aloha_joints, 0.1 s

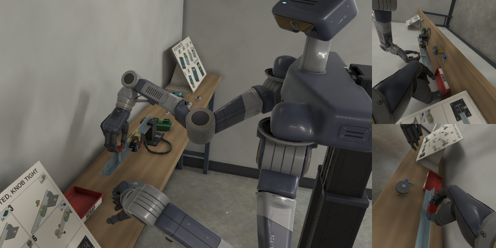R joints -32 75 63 57 -24 -102 -85, 600 -41 136, 0 -1 -100, 27 96 -1, 19, tips 17 29 124, 23 63 125, 6 62 125, -10 41 57, -21 41 52. L joints 85 41 -73 110 79 -71 -96, 479 248 115, 71 0 -70, -2 100 -2, 20, tips 15 -22 124, 15 -71 125, 7 -44 74, -10 -40 66, -21 -39 59. Torso joints 596. Base. Camera 157 867 721, 20 -88 -44, -97 -24 5
[1.479, 0.709, -1.269, 1.916, 1.375, -1.233, -1.679, 0.21, 0.015, -0.022, 0.124, 0.015, -0.071, 0.125, 0.007, -0.044, 0.074, -0.010, -0.040, 0.066, -0.021, -0.039, 0.059, -0.556, 1.301, 1.103, 1.004, -0.427, -1.784, -1.477, 0.20, 0.017, 0.029, 0.124, 0.023, 0.063, 0.125, 0.006, 0.062, 0.125, -0.010, 0.041, 0.057, -0.021, 0.041, 0.052, 0.596, 0.000, 0.000, 0.000]

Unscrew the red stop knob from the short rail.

[1.477, 0.709, -1.269, 1.912, 1.376, -1.233, -1.680, 0.21, 0.015, -0.022, 0.124, 0.015, -0.071, 0.125, 0.007, -0.044, 0.074, -0.010, -0.040, 0.066, -0.022, -0.039, 0.059, -0.390, 1.371, 1.034, 0.666, -0.375, -1.885, -1.728, 0.04, 0.015, 0.050, 0.117, 0.022, 0.055, 0.123, 0.005, 0.054, 0.121, -0.010, 0.042, 0.057, -0.021, 0.041, 0.051, 0.596, 0.000, 0.000, 0.000]
